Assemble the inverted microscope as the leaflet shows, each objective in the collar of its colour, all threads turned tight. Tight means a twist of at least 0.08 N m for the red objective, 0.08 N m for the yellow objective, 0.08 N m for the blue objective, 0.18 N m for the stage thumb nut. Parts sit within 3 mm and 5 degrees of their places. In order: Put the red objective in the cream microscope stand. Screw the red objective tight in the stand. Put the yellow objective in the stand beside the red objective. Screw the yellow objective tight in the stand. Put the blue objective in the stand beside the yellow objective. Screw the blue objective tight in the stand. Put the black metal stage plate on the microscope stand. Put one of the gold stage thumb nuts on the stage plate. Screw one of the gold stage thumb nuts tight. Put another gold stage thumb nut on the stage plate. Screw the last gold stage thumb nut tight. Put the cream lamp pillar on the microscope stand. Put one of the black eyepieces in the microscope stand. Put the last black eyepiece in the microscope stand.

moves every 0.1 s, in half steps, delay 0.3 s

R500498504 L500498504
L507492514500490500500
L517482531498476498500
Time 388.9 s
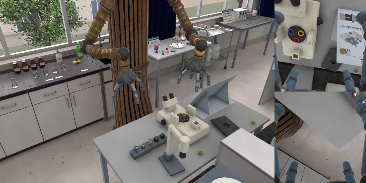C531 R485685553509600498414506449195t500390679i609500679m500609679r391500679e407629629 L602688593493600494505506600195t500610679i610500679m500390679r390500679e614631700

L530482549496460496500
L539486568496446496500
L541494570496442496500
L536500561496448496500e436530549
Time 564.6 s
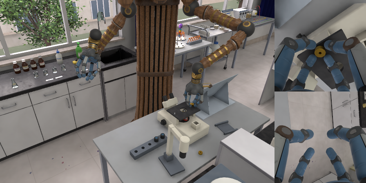C531 R420647547482571432402490516050t500465679i535500679m500535679r465500679e410658676 L599719572500600500577501437034t500526679i527500679m500473679r473500679e681595609

L502500502500398500500
L502500502500398500500e503554530
L500500502500398500500
L500500502500398500500
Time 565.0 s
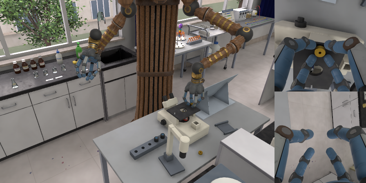C531 R420647547482571432402490516050t500465679i535500679m500535679r465500679e410658677 L599719572500600500599500510034t500526679i527500679m500473679r473500679e684607616

L500500504500396500500e495560534
L502500502500396498500
L500500502500398498500
L500500502498398500500e484562537
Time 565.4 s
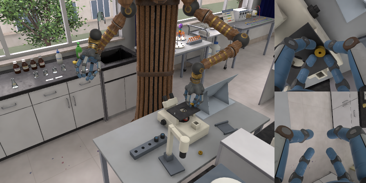C531 R420647547482571432402490516050t500465679i535500679m500535679r465500679e410658676 L599719572499600500555500583034t500526679i527500679m500473679r473500679e685623627

L500498502498398500500
L502498502500398500500
L500500502500398500500e470564537
L500500502500398498500
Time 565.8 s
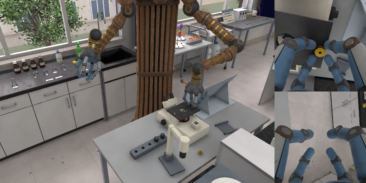C531 R420647547482571432402490516050t500465679i535500679m500535679r465500679e410658676 L599719572499600500490500599034t500526679i527500679m500473679r473500679e683633633

L500500502500400498500t500497500i497500500m500503500r502500500
L502500502498418498500t500495500i495500500m500505500r504500500e465550531
L502500502498442498500t500495500i495500500m500506500r504500500
L502500502500470500500t500495500i495500500m500506500r505500500
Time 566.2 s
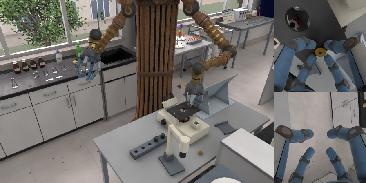C531 R420647547482571432402490516050t500465679i535500679m500535679r465500679e410658676 L599719572499600501423499564034t500526679i527500679m500473679r473500679e677647642

Lt500500499i495500500m500506500r505500500
Lt500501499i495500500m500506499r505500500
Lt500498499i499500499m500502499r501500500
L502498502498504500500t500492497i492500495m500508495r507500496
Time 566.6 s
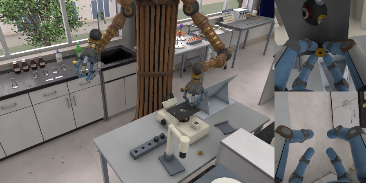C531 R420647547482571432402490516050t500465679i535500679m500535679r465500679e410658676 L599719572499600501405499531023t500522680i521500679m500479680r478500679e671656648

L500498504498522500500t500487494i484500491m500516491r515500491
L502498502500544500500t500483491i478500487m501522487r522500487e521468475
L502498502500572500500
L502498502500592500500m500522487e536438455
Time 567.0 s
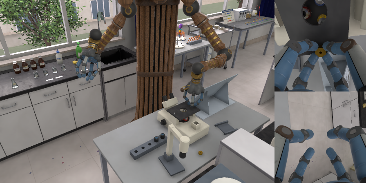C531 R420648547482571432402490516050t500465679i535500679m500535679r465500679e410658676 L599719572500600500407500538020t500521679i520500679m500481679r480500678e672655648

L502496502500600500500r520500488
L502496502500602500500e530432453
L502498502500604500500
L502498502500604500500
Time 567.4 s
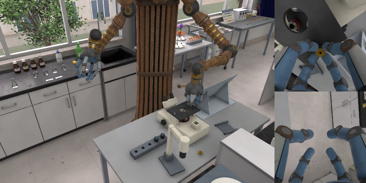C531 R420647547482571432402490516050t500465679i535500679m500535679r465500679e410658676 L599719572500600500440500580019t500520678i519500678m500481679r480500678e677646642

L502496502502602500500e516432457
L504496502502602500500
L504498502500602502500e508434458
L504496502500602502500
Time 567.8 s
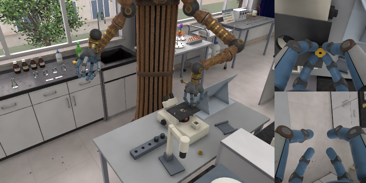C531 R420647547482571432402490516050t500465679i535500679m500535679r465500679e410658676 L599719572500600500514500599019t500520678i519500678m500481679r480499678e683632632

L502496502500602500500
L502496502500602500500e496440460
L504496502500602500500
L504496502500602500500
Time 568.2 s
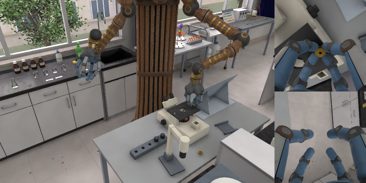C531 R420647547482571432402490516050t500465679i535500679m500535679r465500679e410658677 L599719572500600500579500561019t500520678i519500678m500481679r481499678e685618624

L502496502500602500500e487444463
L502496502500600500500
L504496502500584500500
L504496502500564500500t500486492i479502487r520501488
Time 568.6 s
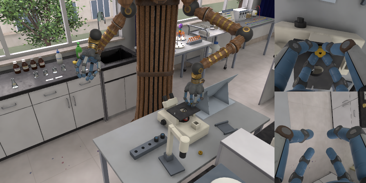C531 R420647547482571432402490516050t500465679i535500679m500535679r465500679e410658676 L599719572500600500598500479019t500519678i519499678m500481679r480499678e683603614

L502496502500556500500e487470479
L502496502500554500500i479503488m502523486
L502496500500554500500
L502496500500556500500
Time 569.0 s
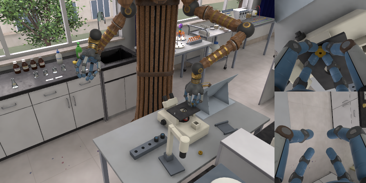C531 R420647547482571432402490516050t500465679i535500679m500535679r465500679e410658676 L599719573500600500573500431019t500520678i519499678m498481679r480500678e681595609

L502496500498556500500i480504488m504523486r521498487e487474483
L502496500498556500500
L502496500500556500500i481506488m506523486r522497487
L502496500500556500500e485474483
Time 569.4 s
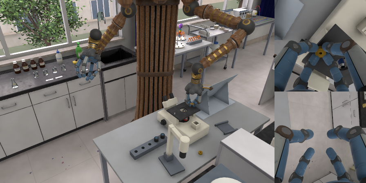C531 R420647547482571432402490516050t500465679i535500679m500535679r465500679e410658676 L599719573500600500539500408019t500520678i518498678m497481679r479502678e678590606

L500496500500556500500i481507489m508523486r522495487
L500496502500556500500
L500496502500556500500i481509489m510523486r522493487e500502500
L502496502500552500500i480512488r522491487
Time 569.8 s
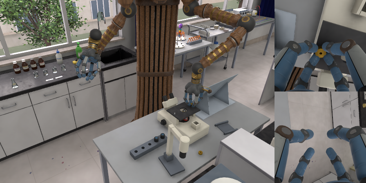C531 R420647547482571432402490516050t500465679i535500679m500535679r465500679e410658676 L599719572500600500498500400019t500520679i518497678m495481679r479503678e675585603

L504496500500534500500i479515487m512522487r520489488e502506502
Lt499485492i479516487m513521487r519494489
hold
hold
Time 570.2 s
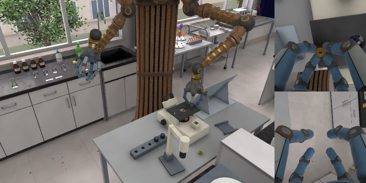C531 R420647547482571432402490516050t500465679i535500679m500535679r465500679e410658677 L599719573500600500465500407019t500521679i519494678m494482678r481500677e675585603

Lt499488494i483507491m504515492r515496492
Lt500496498i494496497m501506497r505499497
L502496500t500501500i500493500m500500499r500501500
Lt500502500i501496500m500500499r499500499
